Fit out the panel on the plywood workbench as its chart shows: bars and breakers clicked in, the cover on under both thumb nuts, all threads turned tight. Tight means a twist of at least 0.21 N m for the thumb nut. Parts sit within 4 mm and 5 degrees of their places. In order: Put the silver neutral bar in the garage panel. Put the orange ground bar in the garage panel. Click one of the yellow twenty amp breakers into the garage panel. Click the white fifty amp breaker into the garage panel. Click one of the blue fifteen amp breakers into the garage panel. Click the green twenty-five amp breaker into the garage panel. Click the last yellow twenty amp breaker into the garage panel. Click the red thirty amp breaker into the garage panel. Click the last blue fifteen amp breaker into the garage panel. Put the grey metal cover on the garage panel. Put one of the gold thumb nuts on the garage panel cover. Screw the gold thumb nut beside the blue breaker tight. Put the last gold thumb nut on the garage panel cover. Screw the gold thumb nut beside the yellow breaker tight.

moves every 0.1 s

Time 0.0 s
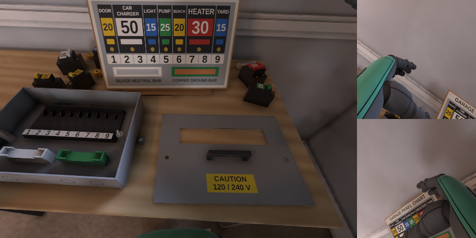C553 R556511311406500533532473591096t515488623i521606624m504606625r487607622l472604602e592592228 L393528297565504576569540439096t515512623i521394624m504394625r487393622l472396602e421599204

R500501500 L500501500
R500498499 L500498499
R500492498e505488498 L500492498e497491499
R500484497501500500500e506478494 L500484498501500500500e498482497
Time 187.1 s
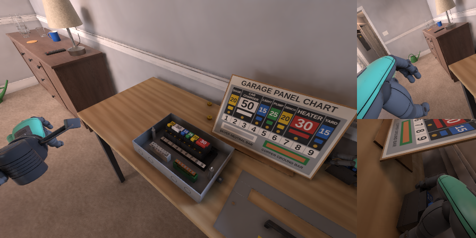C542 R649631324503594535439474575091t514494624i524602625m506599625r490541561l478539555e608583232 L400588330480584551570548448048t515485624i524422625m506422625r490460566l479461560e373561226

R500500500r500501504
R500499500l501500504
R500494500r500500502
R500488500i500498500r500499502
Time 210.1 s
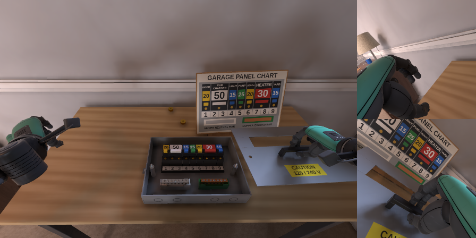C542 R592601328500597526497474597009t515531624i524555625m506556625r490542556l478542551e613570209 L400588330480584551570548448048t515485624i524422625m506422625r490460566l479461560e373561225

R452495512500500501500
R452497511
R451498509
R451498507
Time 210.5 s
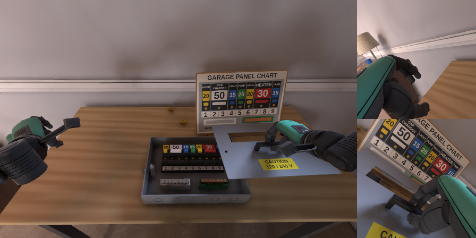C542 R573600333499597525497475597009t515531624i524556625m506556625r490542556l478542551e616571221 L400587330480584551570549448048t515485624i524422625m506422625r490460566l479461560e373561225

R450498504
R450499502501501500500
R451499499
R451498496
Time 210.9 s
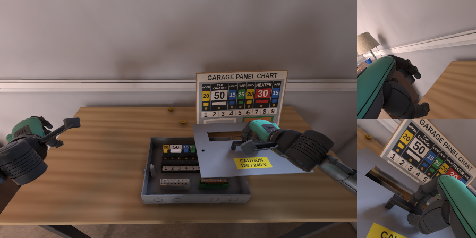C542 R554601334500597526498474597009t515531624i524555625m506556625r490542556l478542551e613576235 L400588330480584551570549448048t515485624i524422625m506422625r490460566l479461560e373561225

R451497494
R450498493500500501500
R451499491
R451500489
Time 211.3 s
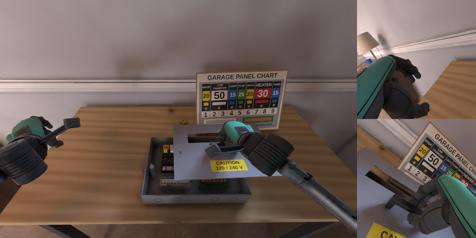C542 R534601331500597526498474597009t515531624i524555625m506556626r490542556l478542551e601588245 L400588330480584551570548448048t515485624i524422625m506422625r490460566l479461560e373561225

R452501487
R453502485501500501500
R458505485
R465509487
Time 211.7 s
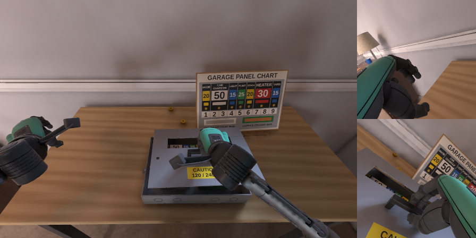C542 R516602325500596526498474596009t515531624i524555625m506556625r490542556l478542551e587597251 L400588330480584551570548448048t515485624i524422625m506422625r490460566l479461560e374561225

R479511492
R491511497
R499507499
hold
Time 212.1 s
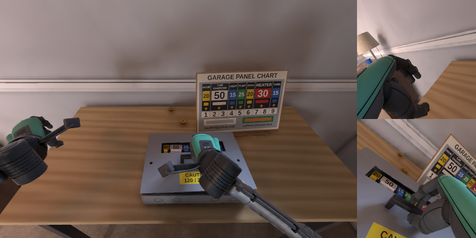C542 R512606324499596526498474596009t515531624i524555625m506556626r490542556l478542551e583599250 L400588330480584551570548448048t515485624i524422625m506422625r490460566l479461560e373561225

hold
hold
hold
R500499500501501501500
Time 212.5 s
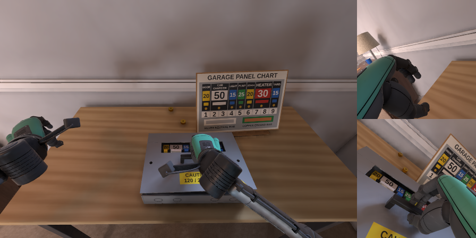C542 R512606324499596526498474596009t515531624i524555625m506556626r490542556l478542551e584599250 L400588330480584551570548448048t515485624i524422625m506422625r490460566l479461560e373561225

R499499500503502501500
R499500500504502501500
R499500499503501501500
R500502499502501501500
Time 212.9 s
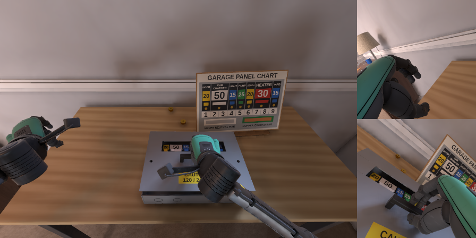C542 R512607324498595530501470595009t515531624i524556625m506556625r490542556l478542551e584599249 L400588330480584551570548448048t515485624i524422625m506422625r490460566l479461560e373561225

R500504499
R500505499
R500504500
hold
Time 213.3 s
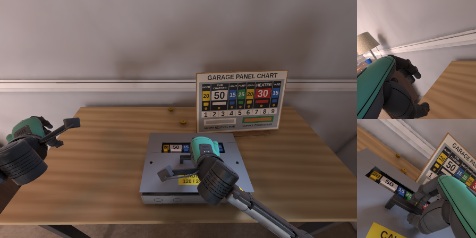C542 R512609325498595531501470595009t515531624i524556625m506556626r490542556l478542551e584599248 L400588330480584551570548448048t515485624i524422625m506422625r490460566l479461560e373561225

R500500499
hold
hold
hold
